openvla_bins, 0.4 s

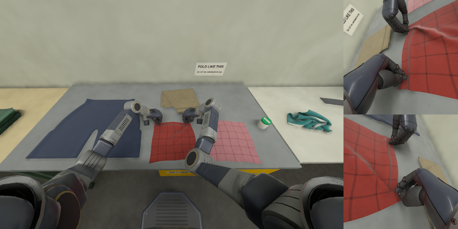R 108 54 787, -1 64 77, -87 -38 31, 0, tips 17 52 119, 23 55 125, 4 57 125, -12 50 122, -28 53 109. L -96 60 782, 0 64 77, -86 39 -32, 0, tips 15 -57 121, 22 -50 125, 5 -48 125, -12 -47 122, -28 -49 109. Base. Head 0 50. Camera 1492, 0 -64 -77

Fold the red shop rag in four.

128 122 118 128 128 128 0 128 128 128 128 128 128 128 128 128 128 128 128 128 128 128 128 122 118 128 128 128 0 128 128 128 128 128 128 128 128 128 128 128 128 128 128 128 128 128 128 128 128
